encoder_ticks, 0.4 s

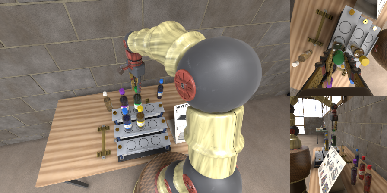R joints 8 -5 23 98 0 64 75, 509 -61 1166, 1 0 -100, -99 -12 -1, 27. Torso joints 229. Base. Camera 42 153 1716, 55 -32 -77, -50 -87 0
2134,1986,2310,3158,2051,2780,2904,27,229,0,0,2048

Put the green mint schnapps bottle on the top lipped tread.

2133,1986,2313,3161,2050,2775,2905,46,229,0,0,2048
